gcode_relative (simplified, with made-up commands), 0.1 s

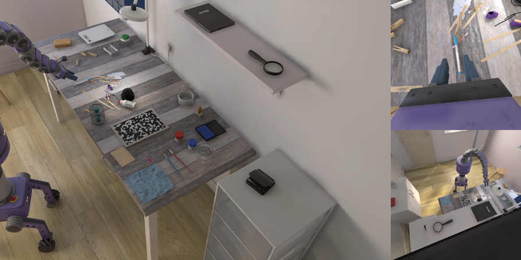R 475 510 71, 63 31 -71, 44 -90 1, 37. Base. Camera 812 -1353 1538, 16 66 -73, 98 -17 6

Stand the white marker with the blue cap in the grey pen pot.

G91 G1 X-1.2 Y-0.2 Z-6.8 A-0.1 B0.1 C-0.5 S20.8
